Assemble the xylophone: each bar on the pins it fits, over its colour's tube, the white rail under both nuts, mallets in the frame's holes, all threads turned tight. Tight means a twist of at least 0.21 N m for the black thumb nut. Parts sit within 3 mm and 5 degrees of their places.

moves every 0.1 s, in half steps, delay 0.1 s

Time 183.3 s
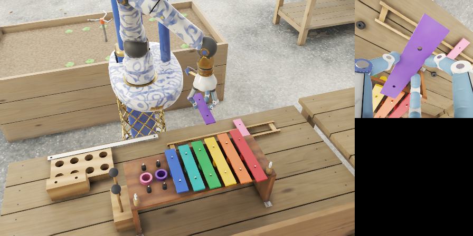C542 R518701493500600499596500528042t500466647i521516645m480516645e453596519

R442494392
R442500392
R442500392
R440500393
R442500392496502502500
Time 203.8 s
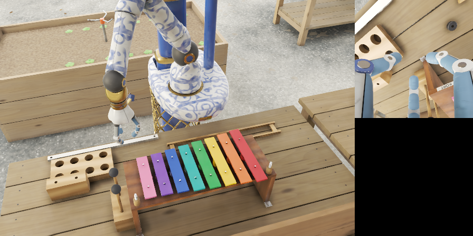C542 R440715466500600500564500423047t500469647i527515646m473516646e463597523

R420562562500532500500
R420560562501532502500
R420560562501532502500
R424562560501532502500
R435568551501528502500
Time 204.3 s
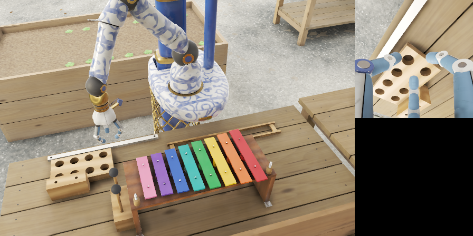C542 R419731483501600500539500408047t500469647i527515646m473516646e450605525

R451572537501520502500
R473562518499510503500
R490546507
R500524500
hold
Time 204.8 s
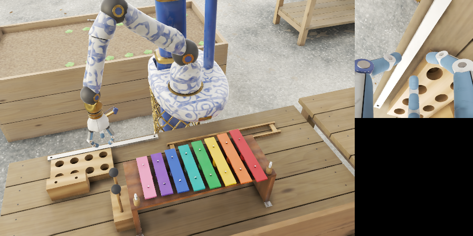C542 R410747490500600500527500404047t500469647i527515646m473516646e439615524

hold
R500498500
R500502500
R500512500
R500524500
R500530500
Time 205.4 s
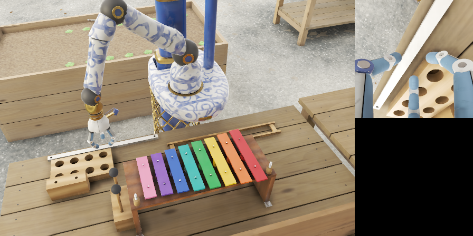C542 R410748490500600500527500404047t500469647i527515646m473516646e438616523

R500532500
R500530500
R500524500
R502518499m500504501
R501506497502500499500
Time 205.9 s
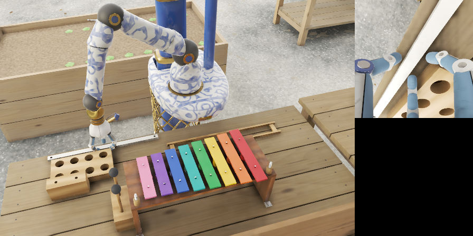C542 R410756490500600499527500404046t500469647i527515646m473512646e435621520

Rm500505501
Rt500503500i498499501m503501501
R499500498t500509500i493497500m507497500
Rt500512500i490494500m511494500
Rt500509500i492495500m507496500
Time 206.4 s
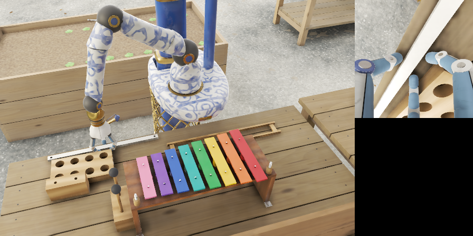C542 R410756490500600500527500404042t500472647i526515647m475514647e435622519

Rt500504497i494496497m507496496
Rt500511493i485491491m515490490
Rt500520488i477485484m523485483
Rt500521489m519486487
Rt500522489i483486488m517486488
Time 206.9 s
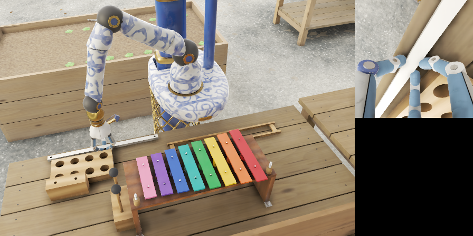C542 R410757490500600500527500404019t500477645i511510642m490510642e435622519

Rt500523489i488487491m512486491
Ri489487491
hold
hold
R500478500i489486490m511485490
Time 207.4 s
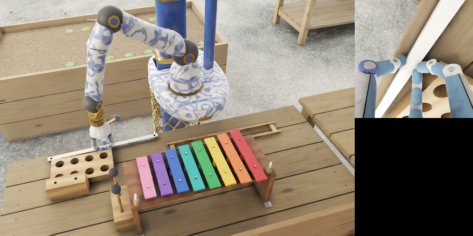C542 R410757490500600500527500404015t500478645i507510641m495510641e435622519

R500454500
R502432499
R507420495i490485491m510484490
R519414487e543446529
R533414475e548448520
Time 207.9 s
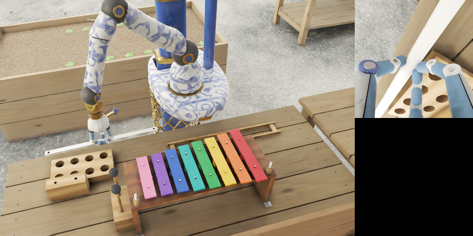C542 R410744489500600500527500404015t500478645i507510641m495510641e440613524

R554422459
R572430444
R582436438
R583440435t500523488i491484490m509483490
R583442435
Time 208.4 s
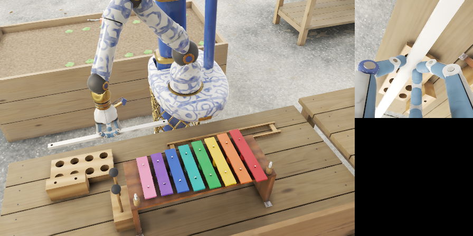C542 R425724478499600500527500404014t500478646i506510641m495510641e456601524

R585440434
R585440434
R584442432
R584446432
R587450431
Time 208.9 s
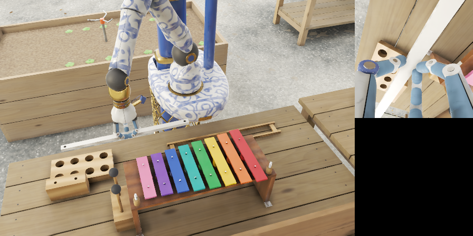C542 R447708461499600500527500404014t500478646i506509641m495510641e470594520

R589458430
R591466429e513506470
R592474426i492484491m508482490
R594478426
R596484425
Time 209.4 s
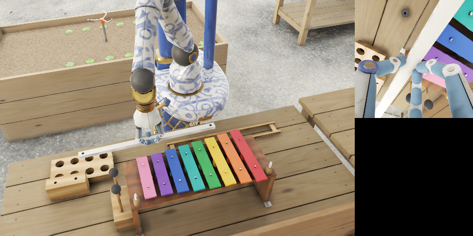C542 R470698442499600501527501404014t500478646i506509641m495510641e476595513

R595486427
R594488426
R594490426
R596492425i493484491m507482491
R595492427
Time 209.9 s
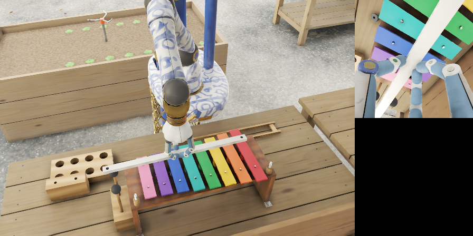C542 R496694422500600501527501404014t500478646i506509641m495509641e481601497

R584500437e530544439
R569512448
R542526466
R519534483i494483492m506482491
R505524496
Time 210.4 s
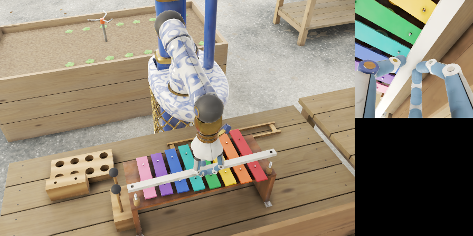C542 R515696407500600501527501404014t500477646i506509641m494509641e489612481

hold
hold
hold
R498506501
R499510503
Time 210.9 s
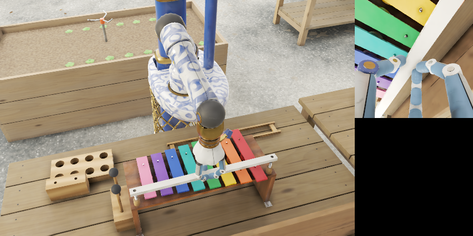C542 R516699407500600500527500404014t500477646i507509641m494509641e489613480

R499512503500502500500i495483493m505481492
R498510501
R500510500
R500510500
R501510502
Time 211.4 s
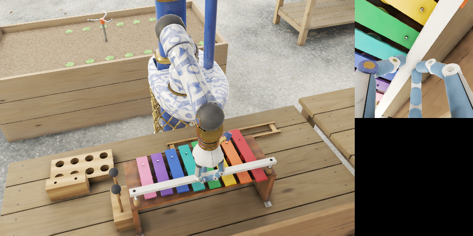C542 R516703407500600500526500403014t500477646i507509641m494509641e489614480

R500508500
R500504500
hold
hold
R500508500
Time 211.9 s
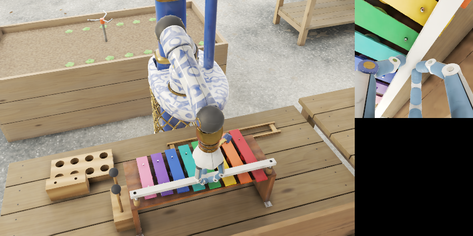C542 R516704407500600500526500403014t500477646i507509641m494509641e489614479

R500518500
R500524500i496483493m504481492
R500522500t500519491i495490494m505488494
R500514500t500507498i499496499m501496499
Rt500499500i501500500m499500500
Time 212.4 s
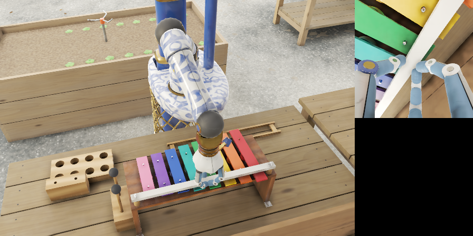C542 R516709407500600500526500403014t500477646i507509641m494509641e489616478

Rt500499500i501500500m499501500
R500502500t500498500i502501500m498501500
Rt500498499i502501500m498501500
Rt500495500i509504502m491503502
Rt500493500i515505504m485505504
